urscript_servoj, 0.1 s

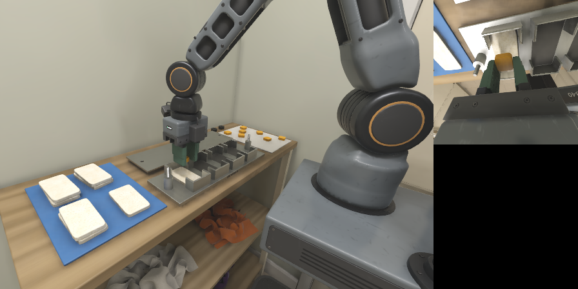R joints -21 21 121 0 38 28, 416 139 935, 1 0 -100, -11 -99 0, 27. Torso joints 523. Base. Camera 110 482 1164, 49 -78 -38, -83 -56 7
servoj([-0.3749, 0.3679, 2.1127, -0.0077, 0.6554, 0.4905])
rq_move(183)
set_torso([0.523])
set_base([0.000, 0.000, 0.0000])

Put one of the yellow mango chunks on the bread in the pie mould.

servoj([-0.3725, 0.3746, 2.1130, -0.0069, 0.6484, 0.4919])
rq_move(185)
set_base([0.000, 0.000, -0.0002])
